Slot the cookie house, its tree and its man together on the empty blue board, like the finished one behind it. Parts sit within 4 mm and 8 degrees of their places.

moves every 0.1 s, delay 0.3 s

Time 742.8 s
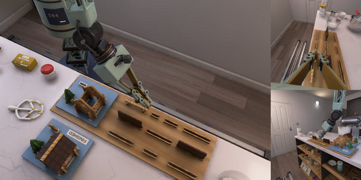C557 R505694366558575468452499412007e434523437

R450487524503499504500
R450487524503499504500
R450489525503499504500
R450491525503500504500
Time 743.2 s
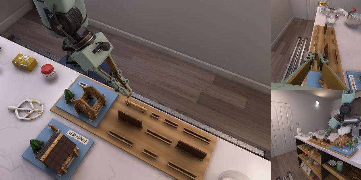C557 R484688375555578469452499412007e422512442

R450495524504500504500
R452498524504499504500
R455504521503499504500
R461510519502500504500
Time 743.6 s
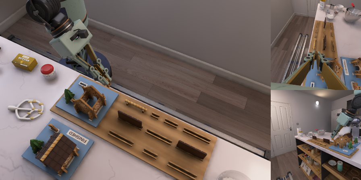C557 R463683385552580471452499412007e409503448

R468517516502500504500
R474522513
R481528509502500502500
R488531505
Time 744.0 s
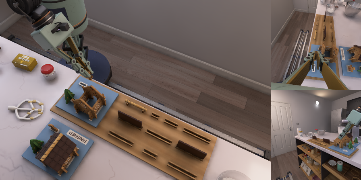C557 R444684394549583473452500412007e398500449

R494526502
R498519501
R500509501
hold
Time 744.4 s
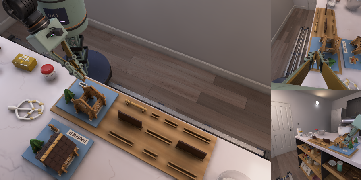C557 R436694398547585474452500412007e394507441

hold
hold
hold
hold
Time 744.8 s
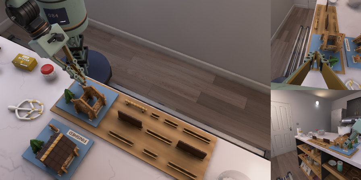C557 R436699398547585475452500412007e394511436

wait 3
R500501501500500501500
R501502501
R501503501
R500505500
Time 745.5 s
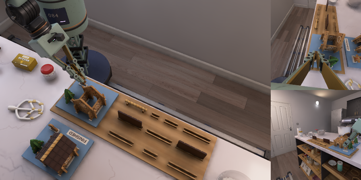C557 R436699398546585475452500412007e394510437

R500506500
R500506500
R500505500
R501503499
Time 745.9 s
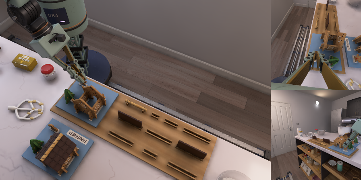C557 R436700399545585475452500412007e395511436

R501502500499500498500
R499502501497500494500
R496502502495500491500
R496503502495500491500
